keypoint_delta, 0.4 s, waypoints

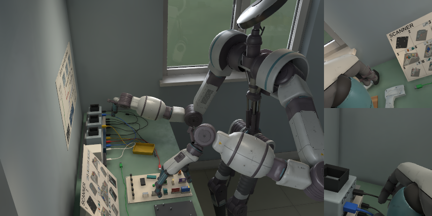R -337 1056 1831, -39 91 15, -6 -19 98, 10, tips 24 36 133, 26 80 135, 9 54 93. L 55 859 911, 0 100 0, 89 0 46, 119, tips 21 14 152, 30 -130 154, 6 -130 154. Base. Camera 1911, 0 49 87, 100 -1 0

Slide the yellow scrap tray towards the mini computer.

R600502391496499486503504496t500500500i500500500m500500500 L500500499t500500500m500500500 B500500500
